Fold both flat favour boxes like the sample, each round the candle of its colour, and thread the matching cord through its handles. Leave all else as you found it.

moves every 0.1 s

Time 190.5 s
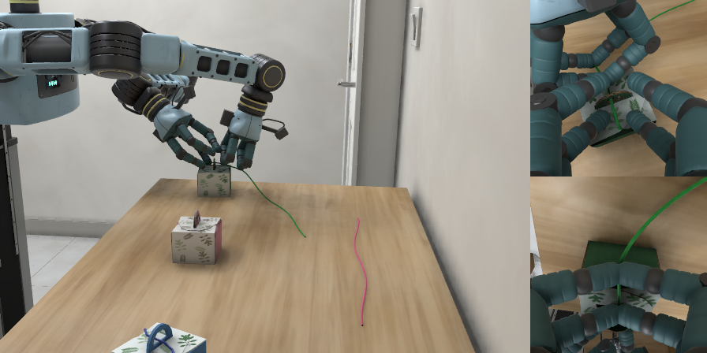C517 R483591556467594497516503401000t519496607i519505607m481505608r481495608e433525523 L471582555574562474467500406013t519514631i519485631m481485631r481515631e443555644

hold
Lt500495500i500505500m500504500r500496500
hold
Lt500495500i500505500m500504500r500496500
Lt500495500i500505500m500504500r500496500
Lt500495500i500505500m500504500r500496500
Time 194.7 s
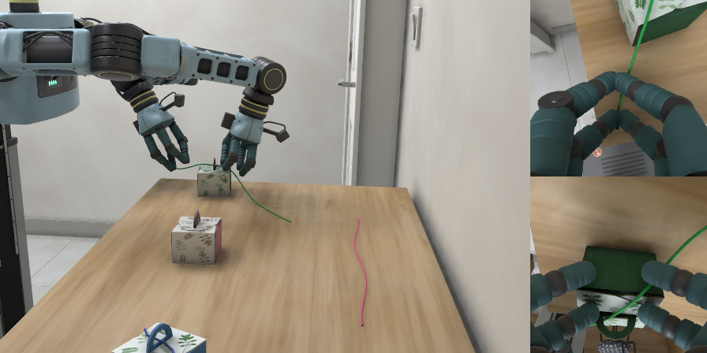C517 R483592556467594497516502401030t519477609i519523609m481523608r481477609e433526524 L452591574546587483467499406000t519502631i519494633m481496632r481505632e446545656

L497519509503500507500
L498511504501500504500
hold
hold
hold
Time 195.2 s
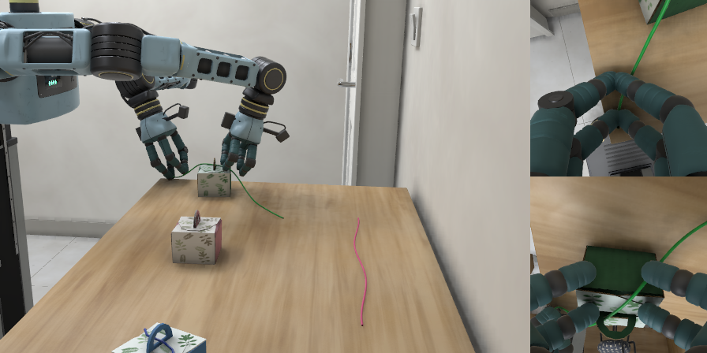C517 R483592556467594497516502401030t519477609i519523609m481523609r481477609e433526524 L451596576540590485467499406000t519502631i519494633m481496632r481505632e445547658

Rm500502502
hold
hold
hold
hold
hold
hold
Rm500502503
hold
hold
hold
Rm500503502
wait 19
Rm500503501
hold
hold
Rm500503502
hold
hold
hold
hold
hold
hold
hold
hold
hold
hold
hold
Rm500502503
hold
hold
hold
hold
hold
hold
Rm500503502
hold
hold
hold
hold
R498500500t500505500i500495500m500496501r500505500 L500499500t500471479i500544461m500540464r500459464
R498497500m500495500 L500498500t500485489i500529479m500525481r500474481
R498492500t500502499i500498499m500497499r500502499 L500497500t500504498i500504494m500501496r500498496
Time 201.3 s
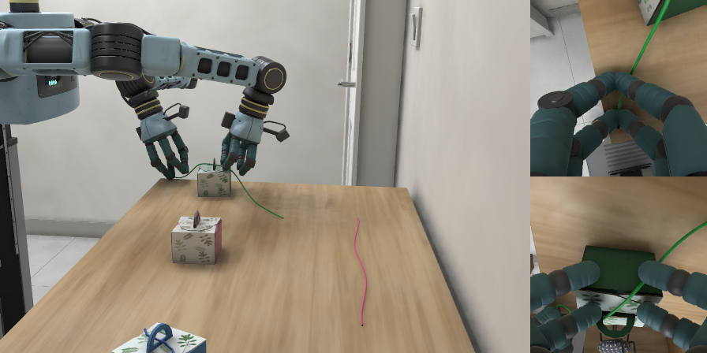C517 R483592556467594497516502401025t519480609i519521609m481522609r481479609e433526524 L451596576540590485467499406000t519502631i519493633m481496632r481505632e445547658

R499486500t500506496i500491495m500490494r500509495 L499495500t500512500i500492498m500490499r500510499
R499477500t500501500i500499500m500498500r500501500 L498489500m500489500r500511500
R498472498m500500501 L498483500i500492501m500490501r500511501
R496471486t500498502 L499480499m500495501r500505501
R495472472 L500480498t500501500m500499500r500501500
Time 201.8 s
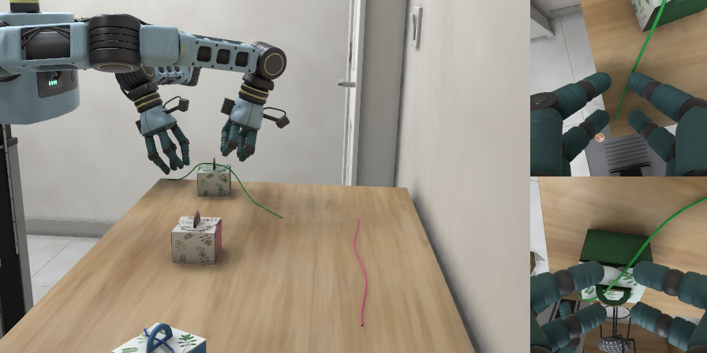C517 R483583555468595497516502401019t519483609i519518608m481517609r481482608e433522522 L451591576540590485467499406012t519514631i519486631m481484631r481517631e446545658

R493474454500499500500 L501480497m500501500r500499500
R492476443500498499500 L502478496
R491483435501494497500 L503476495r500499500
R490490432502491496500 L503476495500500499500r500499500
R490496430502489494500 L503476494500500498500
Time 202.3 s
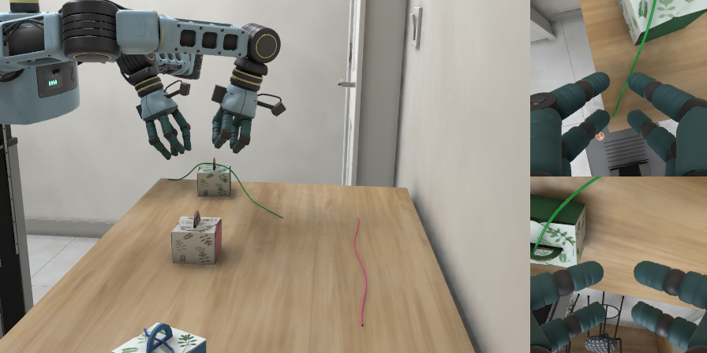C517 R481575532471596497522503402020t519482609i519518609m481518609r481482609e426516504 L452582574540590485467499406014t519515631i519485631m481484631r481516631e447541656

R489500430502488494500e471496455 L504477492499501496500
R489501430502487493500e470498458 L506479490498502494500
R489502430502487494500e470500463 L507482488497502492500
R490502430502487493500e470503466 L509484486496503490500
R490503430502487493500e471504470 L510487485495503489500
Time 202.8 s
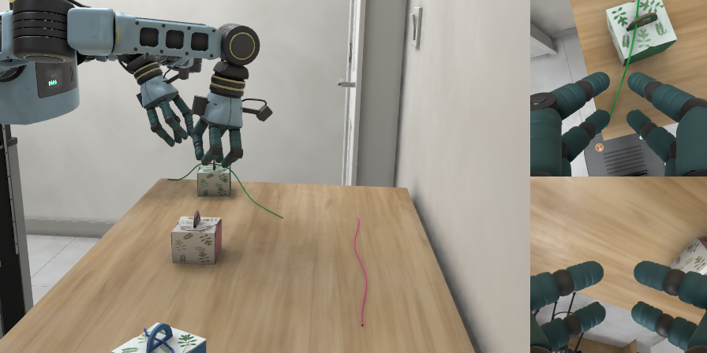C517 R477575502480598496539504408020t519482609i519518609m481518609r481482609e413516486 L455574570547586482465500406014t519515631i519485631m481485631r481515631e448537653

R490503431503487493500 L510490484494504488500
R490502430502487493500 L510493483494504487500
R490502430502487493500 L510494484494504486500
R490502430502487493500 L511494483494504486500
R490502430502487493500 L511495484494504486500
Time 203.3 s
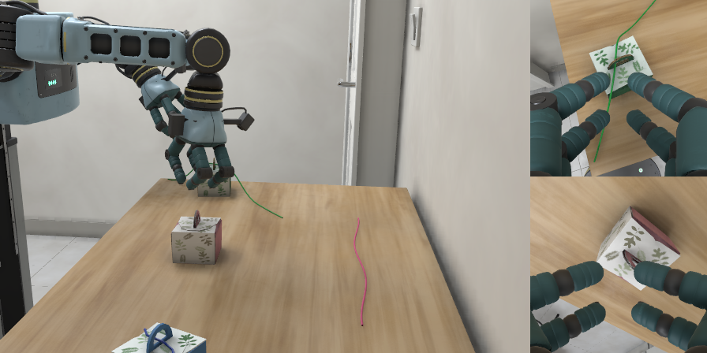C517 R474577476490599498554503416020t519482609i519518609m481518609r481482609e401518476 L460571563559576474460499408014t519515631i519485631m481485631r481515631e448535650

R490502432502488493500 L511495484495504487500
R491501440501489494500 L509495486495504488500
R492501451501491495500 L507495489496503490500
R495500469500494497500 L504497493
hold
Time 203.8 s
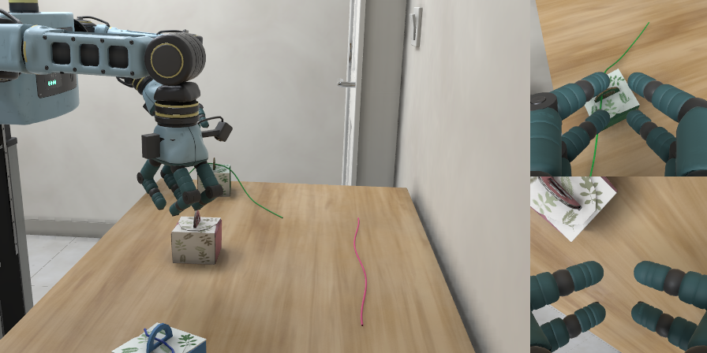C517 R470578450499600500567501426020t519482609i519518609m481518609r481482609e397521473 L464568556570563466456500410014t519515631i519485631m481485631r481515631e448535648

L500499500499501499500
hold
hold
hold
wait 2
R499499503
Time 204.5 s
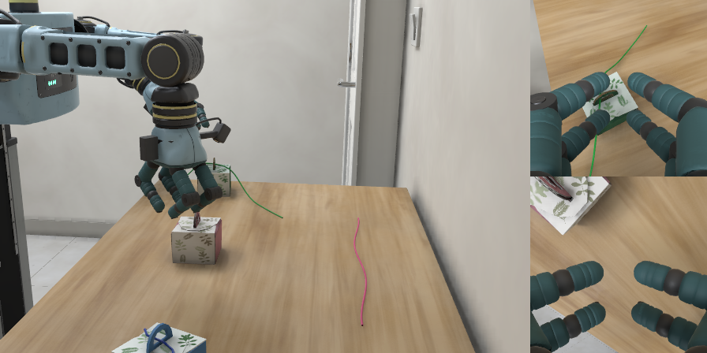C517 R470578448500600500568500427020t519482609i519518609m481518609r481482609e398521473 L465568555570562464455500411014t519515631i519485631m481485631r481515631e448535648

hold
R499498502
hold
hold
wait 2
R499499502 B500496503
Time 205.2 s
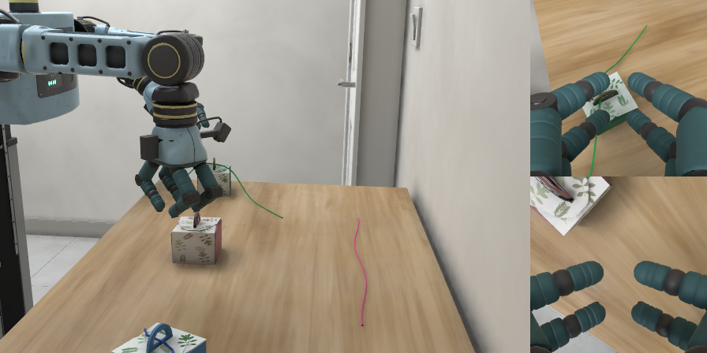C517 R470578448500600500568500427020t519482609i519518609m481518609r481482609e398521473 L465568556570562464455500411014t519515631i519485631m481485631r481515631e448535649

B499489509
B498481516
B497473521
B496466527
B496459532
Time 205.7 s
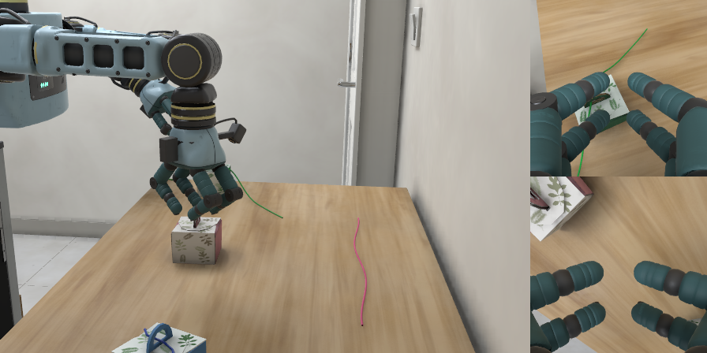C517 R478578444500600500573500432020t519482609i519518609m481518609r481482609e403521465 L464568551573562470461500408014t519515631i519485631m481485631r481515631e442535643

B496454537
B496449541
B496444545
L499500501 B496441547
B495439549
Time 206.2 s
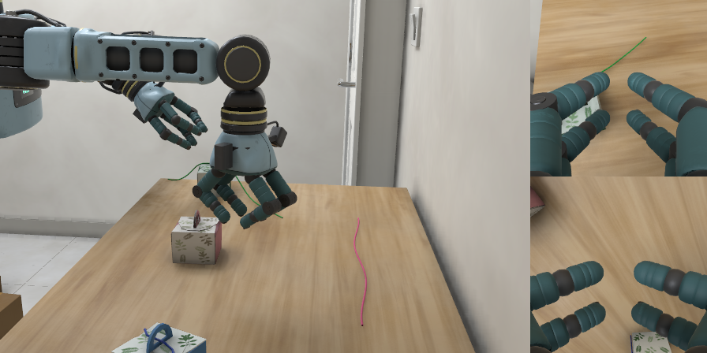C517 R496578437500600500583500444020t519482609i519518609m481518609r481482609e418521447 L465568540577562482477500403014t519515631i519485631m481485631r481515631e429535629

B495438550
B495437550
B496438549
B496440548
B496443546
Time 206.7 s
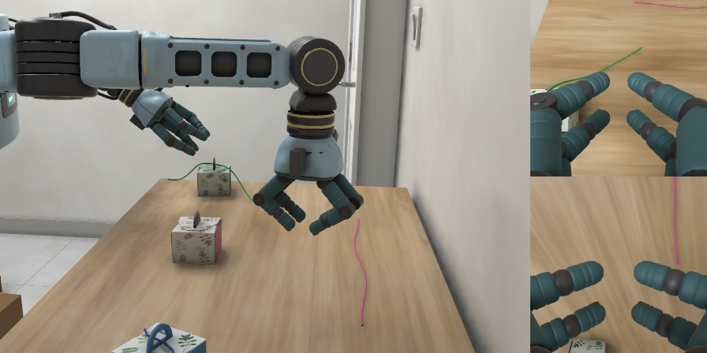C517 R515578433500600500591500459020t519482609i519518609m481518609r481482609e438521428 L468568530579562494493500400014t519515631i519485631m481485631r481515631e417535609

B495447543
B496452539
B496457534
B497464529
B497471523
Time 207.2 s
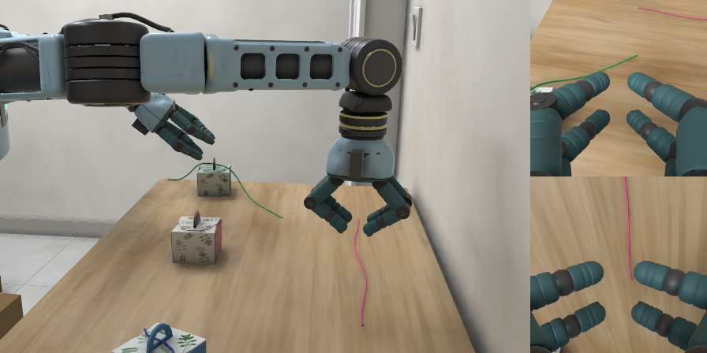C517 R532578432500600500596500473020t519482609i519518609m481518609r481482609e456521417 L472568521579562506508500400014t519515631i519485631m481485631r481515631e409535594

B498478518
B498486511
B499494505
hold
hold
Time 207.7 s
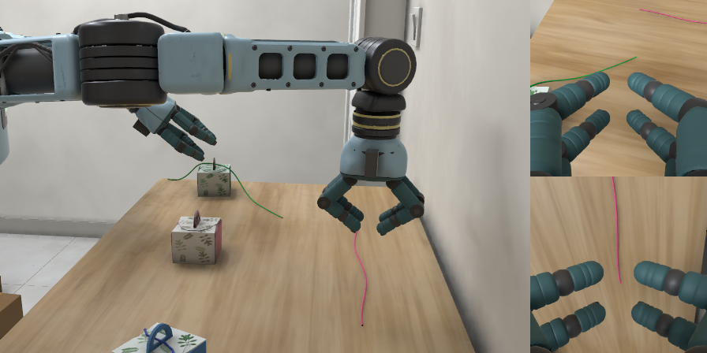C517 R535578433500600500597500475020t519482609i519518609m481518609r481482609e461521414 L472568520578562508510500401014t519515631i519485631m481485631r481515631e408535589

hold
R499500499
hold
hold
hold
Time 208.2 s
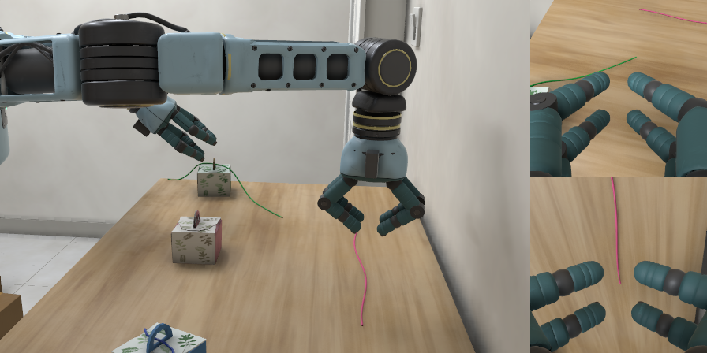C517 R536578433500600500597500475020t519482609i519518609m481518609r481482609e461521414 L473568520578562508510500401014t519515631i519485631m481485631r481515631e408535589

hold
R498513500t500501499i500499499m500499499r500501499
R497529499t500504498i500495497m500495497r500505497
R497546499t500502499i500498499m500497499r500502499
R497554499t500504498i500494497m500494497r500506497
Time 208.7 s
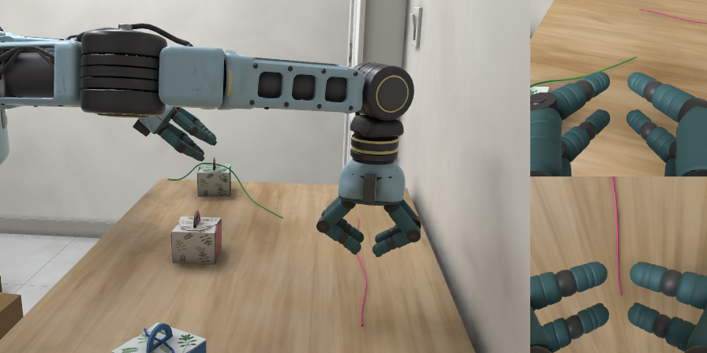C517 R535588433500600500597500475014t519485608i519515607m481514607r481485607e461524414 L472568520578562508510500401014t519515631i519485631m481485631r481515631e408535589

R497551499t500499501i500501502m500501502r500499502
R496542499
R497531500t500498502
R497521500r500499501
R498512501
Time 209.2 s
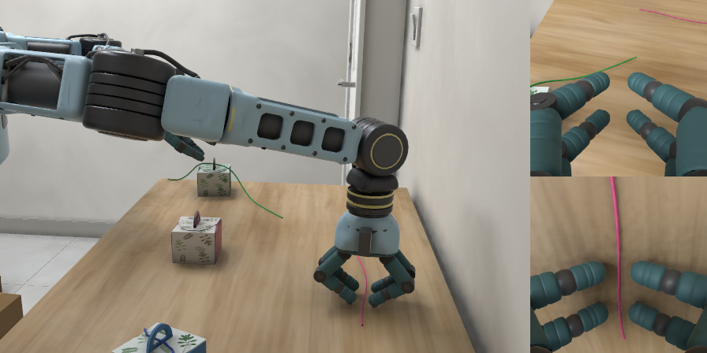C517 R535604432499600500597500475016t519484609i519516609m481515609r481484609e462530415 L472568520578562508510500401014t519515631i519485631m481485631r481515631e408535589

hold
hold
Rm500501500
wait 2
Rt500505500i500495500m500495500r500505500
hold
Rt500505500
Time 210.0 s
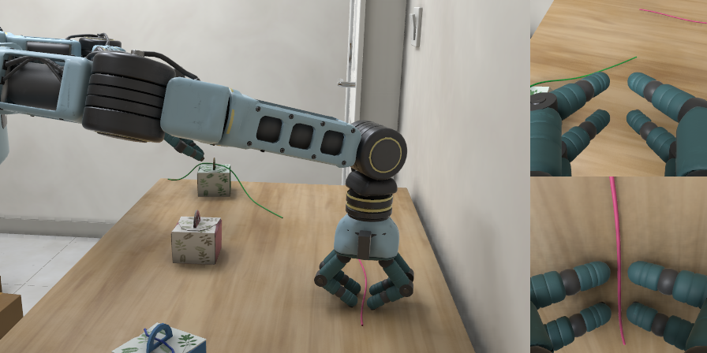C517 R535604432500600500597500475009t519488609i519513609m481513609r481487609e462531416 L472568520578562508510500401014t519515631i519485631m481485631r481515631e408535589

Rt500504501i500496501m500496501r500504501
Rt500504501i500496501m500496501r500504501
Rt500504501i500496501m500496501r500504501
Rt500504500i500495500m500495500r500505500
Rt500502498i500496497m500496497r500504497
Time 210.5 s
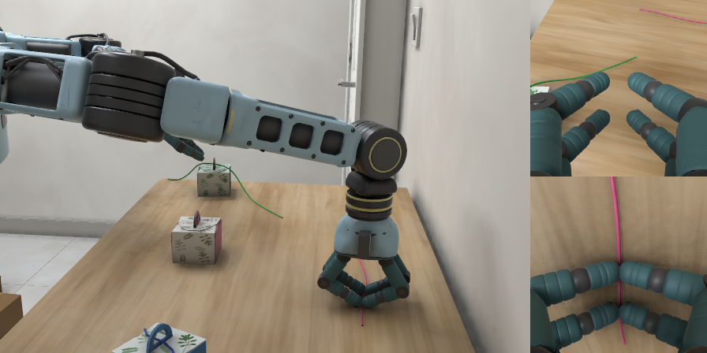C517 R535604432500600500597500475000t519494609i519508609m481507609r481493609e462531416 L472568520578562508510500401014t519515631i519485631m481485631r481515631e408535589

Rt500508493i500487489m500487489r500513489
Rt500513488i500481481m500481481r500519481
R498497500t500514488i500480480m500481480r500520480
R498494500 L498500501
R498489500 L498501501
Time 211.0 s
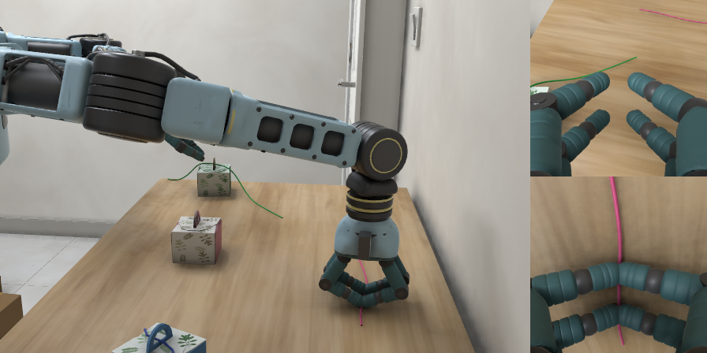C517 R535604432500600500597500475000t519496607i519505607m481505607r481495607e462531415 L473568520578562508510500401014t519515631i519485631m481485631r481515631e408535589

R498483500 L499503501
R496477503500504500500 L499503501
R490471509500509500500 L499503501
R483466515500517500500 L499503501
R477461521500523500500 L498503502
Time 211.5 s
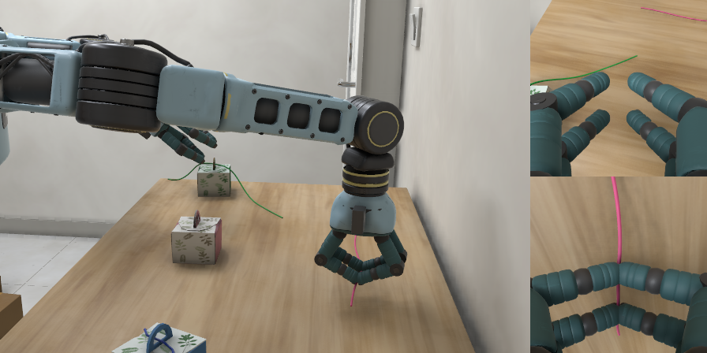C517 R533595434500600500594500467000t519496607i519505607m481505607r481495607e460527412 L473570520578562508510500401014t519515631i519485631m481485631r481515631e408536589

R472464525500529500500 L498503502
R469472528500533500500e489488486 L499503502
R467483530500535500500 L499503501
R467491531500535501500 L499503501
R466496531501535501500 L499503501
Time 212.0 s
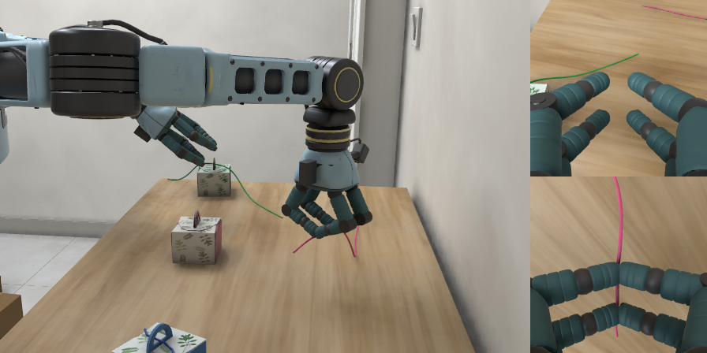C517 R521584445501600499571499429000t519496607i519505607m481505607r481495607e455523406 L473571520578562508510500401014t519515631i519485631m481485631r481515631e408536589

R466499531501535501500 L499503501
R466499530501536500500 L499503502
R466499530500536500500 L498503502
R467499531500536500500 L498503502
R467499531501535501500 L499503501
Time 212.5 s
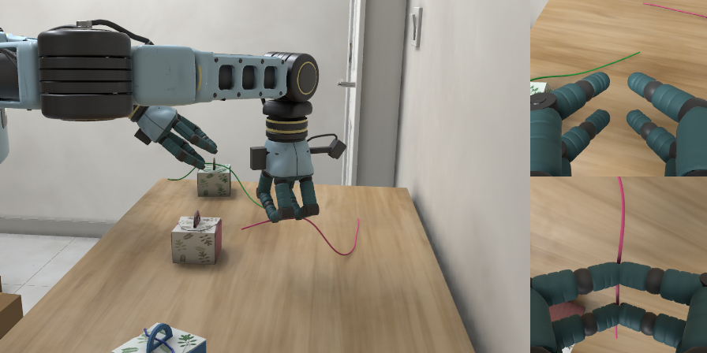C517 R508584458501600499527499404000t519496607i519505607m481505607r481495607e454523404 L473573521578562508510500401014t519515631i519485631m481485631r481515631e407537590

R469500529501533501500 L499503501
R473500525501529501500
R480500518500521500500
R488499510500512500500
L499500500
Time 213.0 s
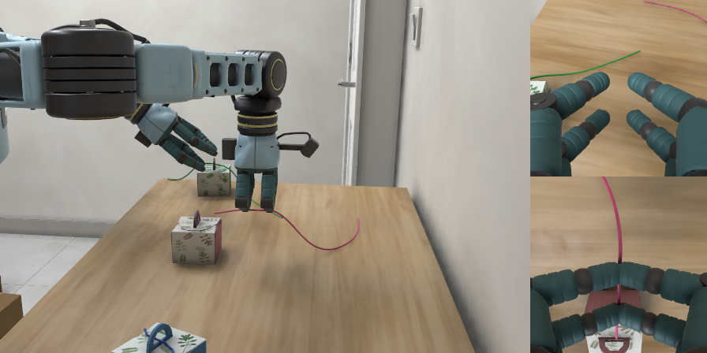C517 R498584467501600500492500400000t519496607i519505607m481505607r481495607e454523405 L473574521578562508510500401014t519515631i519485631m481485631r481515631e407537590

hold
R498499501
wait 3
L498499501
L498499502
hold
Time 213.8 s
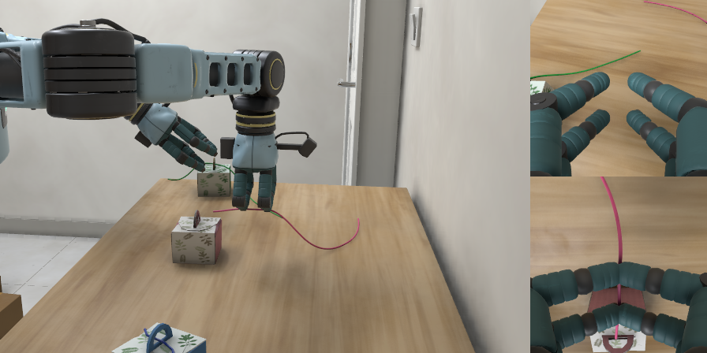C517 R498584468500600500489500401000t519496607i519505607m481505607r481495607e454523405 L473574521578562508510500401014t519515631i519485631m481485631r481515631e407537590

hold
hold
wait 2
R499499502e501496502 B500500498
R500499503 B500501497
R501499505500499500500 B500501495
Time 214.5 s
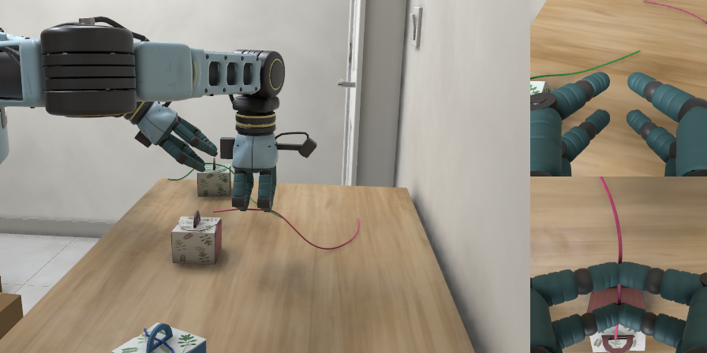C517 R498584468500600500489500401000t519496607i519505607m481505607r481495607e454522405 L473574521578562508510500400014t519515631i519485631m481485631r481515631e407537590

R501499506 B500502494
R502499508500498500500 B500502492
R502499509500498500500 B499502490
R503499511500497500500 B499502488
R503499513500496500500 B500503487
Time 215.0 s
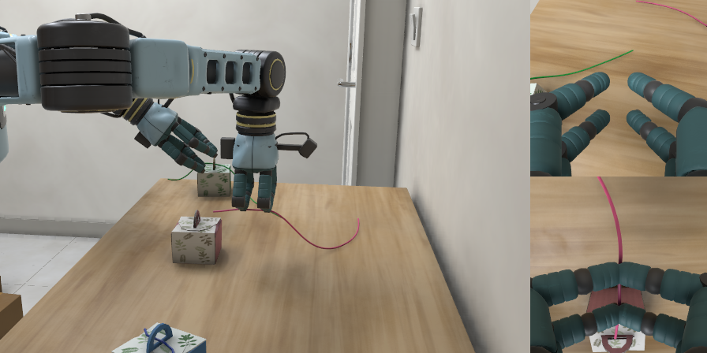C517 R497584467500600500488500401000t519496607i519505607m481505607r481495607e453521405 L473574519579562506507500400014t519515631i519485631m481485631r481515631e410537589

R503499515500496500500 B500503486
R504500517500496500500 B500503485
R505500517500496499500 B499504483
R505499517500496499500 B499504482
R505499519500495499500 B499504481
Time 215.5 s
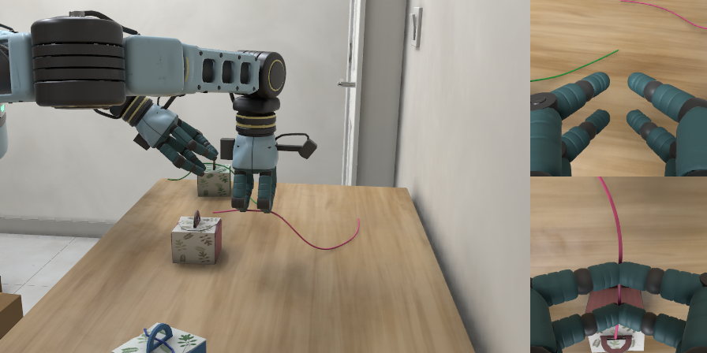C517 R497584467500600500488499401000t519496607i519505607m481505607r481495607e451520407 L473574513579562501501500400014t519515631i519485631m481485631r481515631e414537588

R506499521501495500500 B500504480
R507499522501494500500 B500505478
R507499523500494500500 B500505478
R506499523500494499500 B499505477
R506499524500494499500 B499505477
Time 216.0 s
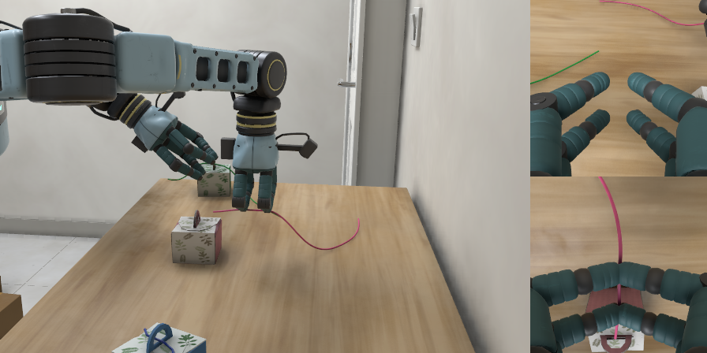C517 R497584467500600500489500401000t519496607i519505607m481505607r481495607e448520409 L473574506579562494493500400014t519515631i519485631m481485631r481515631e421537585

R507499524500494499500 B499505476
R508499525500494500500 B499505475
R508499526500494500500 B499506475
R507499526500494500500 B500506475
R507499527500494499500 B500506475
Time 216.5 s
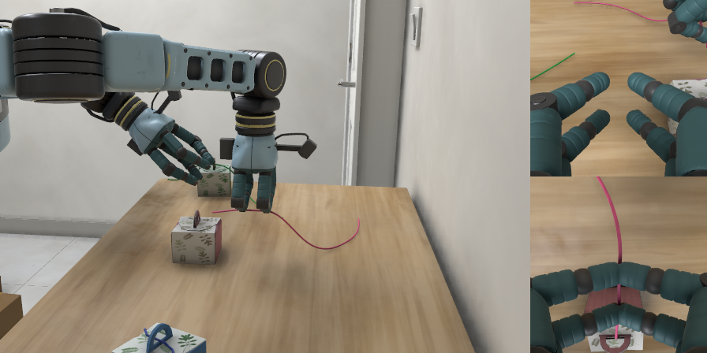C517 R497584467500600500488500401000t519496607i519505607m481505607r481495607e444520413 L472574498578562487484500401014t519515631i519485631m481485631r481515631e427537582

R508499527500493499500 B499505475
R508499526500493499500 B499505475
R507499525501493500500e511497525 B499505475
R507499525501494500500e511498525 B500506475
R508499525500494499500 B500506476
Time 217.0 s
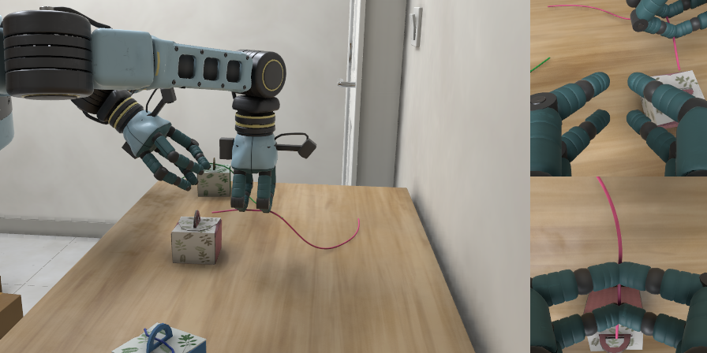C517 R497584467500600500489500401000t519496607i519505607m481505607r481495607e440519417 L471574491576562481476500403014t519515631i519485631m481485631r481515631e434537577

R507499526500494499500 B499505476
R507500525500494499500 B499505477
R506499523500494500500 B499505478
R507499522500495500500 B500505479
R507499522500495500500 B500504480
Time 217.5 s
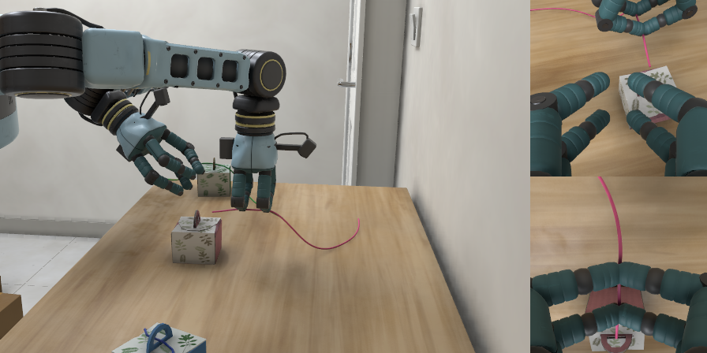C517 R497584467500600500488500401000t519496607i519505607m481505607r481495607e436520422 L469574483574562474467500406014t519515631i519485631m481485631r481515631e439537573

R506500520500495499500 B500504480
R505500519500495499500 B499504482
R504499517500495499500 B499504483
R504499517500496500500 B499503484
R504499515500497500500 B500503485
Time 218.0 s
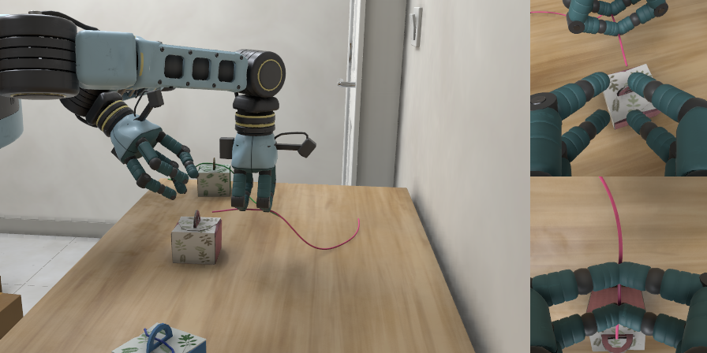C517 R497584467500600500489500401000t519496607i519505607m481505607r481495607e433521426 L467574478572562469461500408014t519515631i519485631m481485631r481515631e443537569

R504500514500497500500 B500503487
R504499512500497499500 B500502489
R503499511500497499500 B500502491
R502499509 B500502492
R501499507500498500500 B499502493
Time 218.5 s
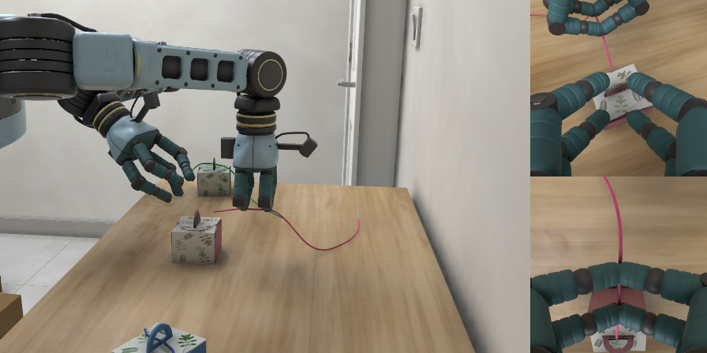C517 R498584468500600500489500401000t519496607i519505607m481505607r481495607e431522429 L466574475571562466457500410014t519515631i519485631m481485631r481515631e446537567

R501499506 B499501495
R500499505 B500500497
hold
hold
hold
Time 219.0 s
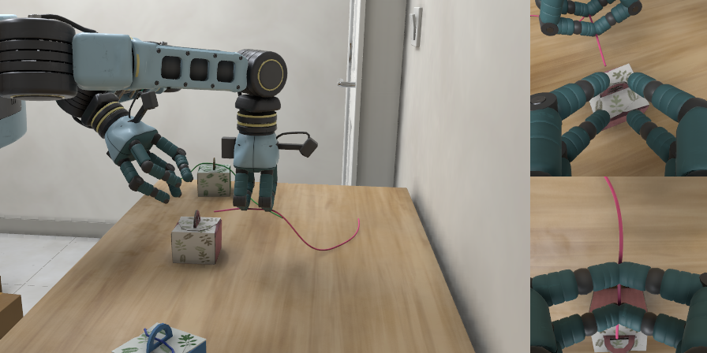C517 R498584468500600500489500401000t519496607i519505607m481505607r481495607e431522431 L465574474571562465456500410014t519515631i519485631m481485631r481515631e446537566

hold
hold
R494502501500499501500 L500502500i500501500m500501500
R490506502500498502500 L502504499
R485509502500497503500 L503507498500499500500
R483510502501496503500 L504508497
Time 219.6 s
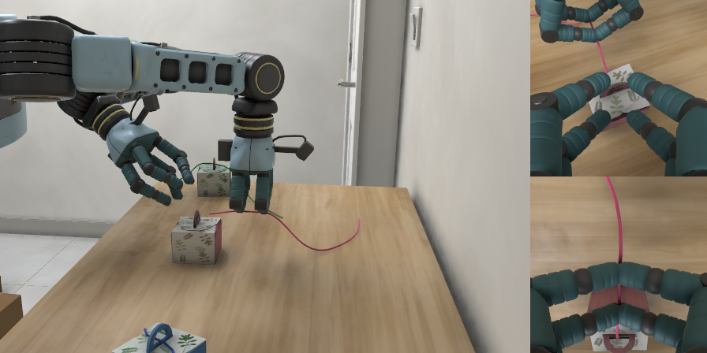C517 R496586468498600500491500400000t519496607i519505607m481505607r481495607e431522429 L466575473571562465456500410013t519515631i519486631m481485631r481515631e446538566

R482509503501496504500 L504509497
R484506503501497505500 L505509497500499500500
R485504503500498506500 L506508497
R486503503500498506500 L506508497500499500500
R486503503500498506500 L506508497
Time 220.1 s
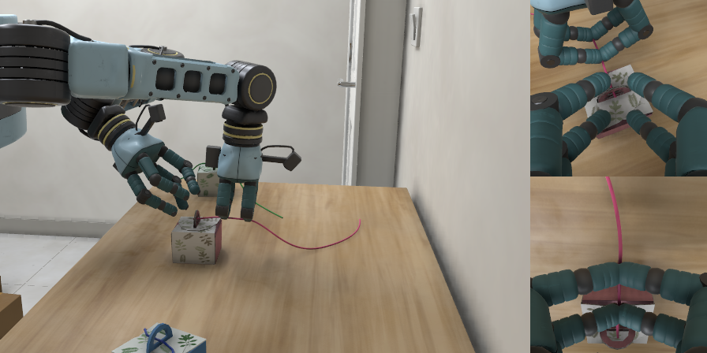C517 R489589469491600500495500400000t519496607i519505607m481505607r481495607e430523427 L469579472571562467458500409013t519515631i519486631m481485631r481515631e446539564

R486503503501498506500 L506508497500499500500
R486502502501498506500 L505506497
R487501502500498506500 L504505497
R490500501 L502503498
hold
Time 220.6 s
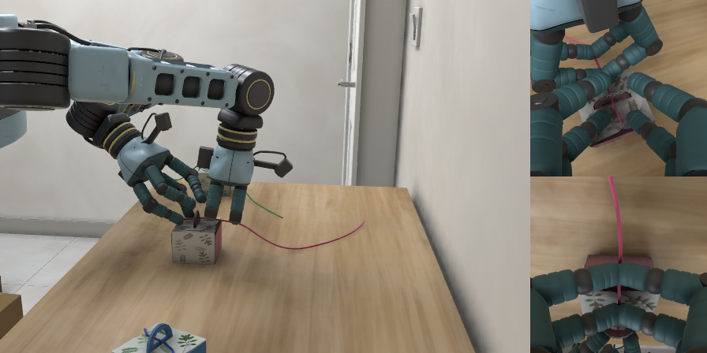C517 R484590470484599501498500400000t519496607i519505607m481505607r481495607e430524427 L471581470571562467458500409013t519515631i519486631m481485631r481515631e445541563

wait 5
R499500500
hold
hold
R499499500 Lt500496500i500505500m500504500r500495500
R499498501
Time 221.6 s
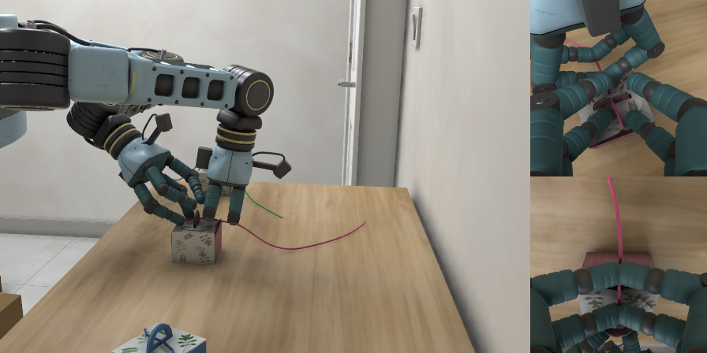C517 R484590470483599500498500400000t519496607i519505607m481505607r481495607e430524427 L471582470571562467458500409009t519513631i519488631m481487631r481513631e445541563

L499500501t500495500i500505500m500505500r500495500
R499498501 Lt500495500i500505500m500505500r500495500
Lt500495500i500505500m500505500r500495500
Lt500495500i500505500m500505500r500495500
Lt500495500i500506500m500505500r500495500
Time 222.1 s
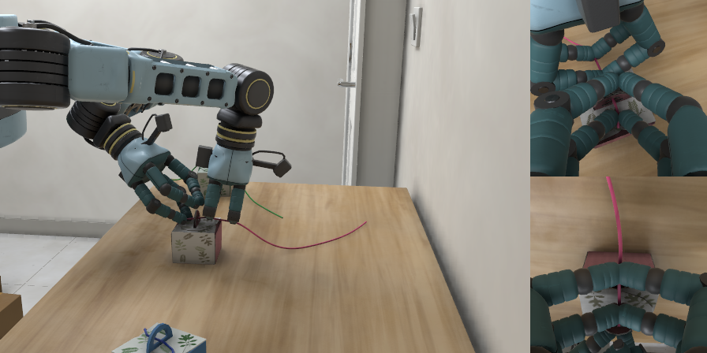C517 R484590470483599500498500400000t519496607i519505607m481505607r481495607e430524427 L471582470571562467458500409000t519507631i519493632m481493632r481508632e445541563

Lt500495500i500506500m500506500r500494500
Lt500494499i500507499m500507499r500493499
Lt500494498i500509496m500508497r500492497
Lt500483491i500526485m500524486r500476486
Lt500473482i500540469m500538471r500462471
Lt500467475i500546457m500544459r500455459
Li500546456r500456459
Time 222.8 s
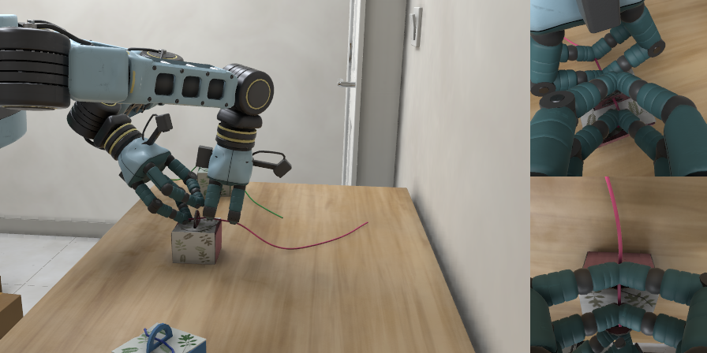C517 R484590470483599500498500400000t519496607i519505607m481505607r481495607e430524427 L471582470571562467458500409000t519504631i519495633m481495632r481505632e445541563

Rt500509491i500484484m500485484r500515484
R498500500t500498497i500497494m500497494r500502494
Rt500487501i500513501m500513501r500487501
Rt500483502i500518502m500518502r500482502
Rt500485503
hold
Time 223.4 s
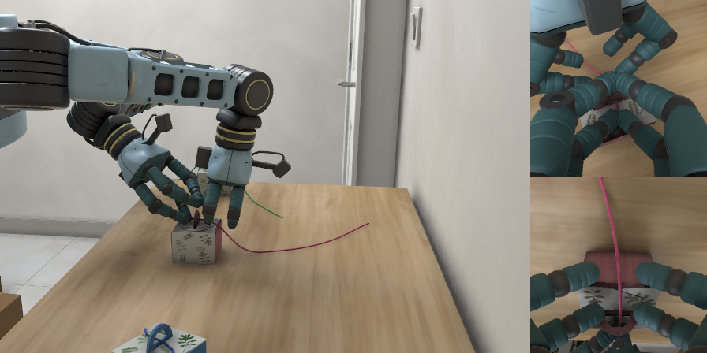C517 R483590470483599500498500400026t519478609i519521609m481521609r481479609e430524427 L471582470571562467458500409000t519503631i519494633m481496632r481505632e445541563

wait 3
R499500501
R499501501 L500499500
R499502501 L500498500499499499500
R498503501 L498498501
R498503501 L493498501
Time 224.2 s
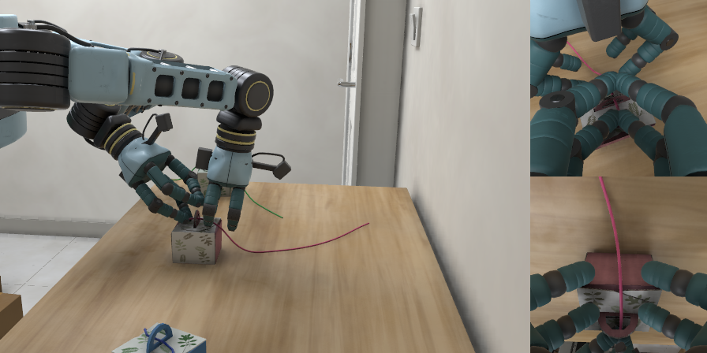C517 R483591470483599500498500400030t519477609i519523609m481523609r481477609e430525427 L471581470572561467459500409000t519503631i519494633m481496632r481505632e445541563

R498503500 L484499504500500501500
L475500508501500502500
L467501515502500505500
R499500501 L462502522504500508500
L462504528506500512500
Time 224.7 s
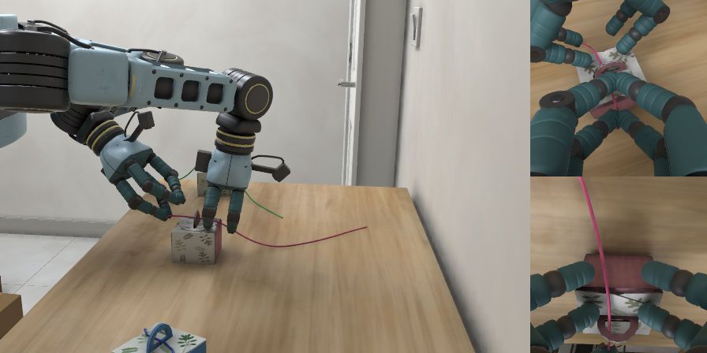C517 R483591470483599500498500400030t519477609i519523609m481523609r481477609e430525427 L463582473570564468459499409000t519503631i519494633m481496632r481505632e445541565

L465506532507500515500
L471509535508500517500
Rm500501501 L476511536508500517500
L481516535508500517500
L484522534508500517500
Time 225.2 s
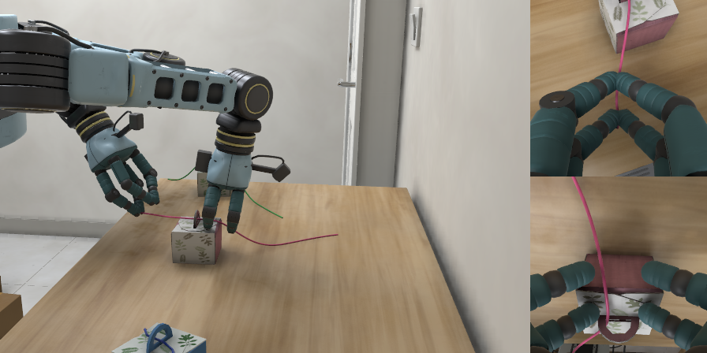C517 R483591470483599500498500400030t519477609i519523609m481523609r481477609e430525427 L449586488553581475459500409000t519503631i519494633m481496632r481505632e445542574

L488526528507500516500
L492527521506500513500
L496521512504500508500
Rm500500501
L499505502
